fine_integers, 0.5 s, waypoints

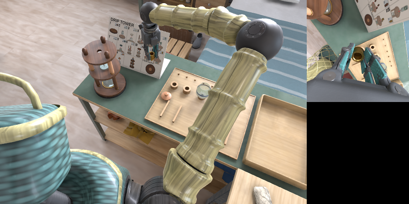R 789 -166 310, -1 0 -100, 37 -93 0, 29. Camera 1 -215 1065, 54 3 -84, 3 -100 -2
78949,-16574,30985,-30844,-5875,101,2912

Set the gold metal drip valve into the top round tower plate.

80476,-990,42197,-30831,-5873,84,0
